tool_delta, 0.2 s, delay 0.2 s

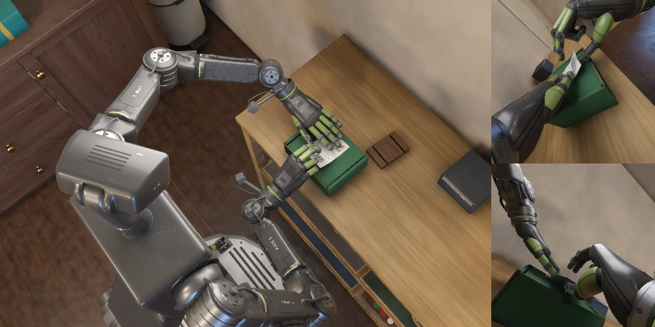R -5 1348 561, 70 41 59, 31 -91 27, 25, tips 15 26 124, 24 67 125, 7 66 125, -10 40 66, -22 39 60. L -11 1418 662, 17 98 -9, -70 19 69, 30, tips 55 -104 75, 27 -144 96, 5 -154 101, -17 -144 98, -40 -123 85. Base. Camera 1450, -13 92 37, 99 14 0

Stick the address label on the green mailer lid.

R500499495500500500499t500502500i500500500m500500500r500500500l500500500 L502505508495501500485t500500500i500505505m497509509r500500500l500500500 B500500500
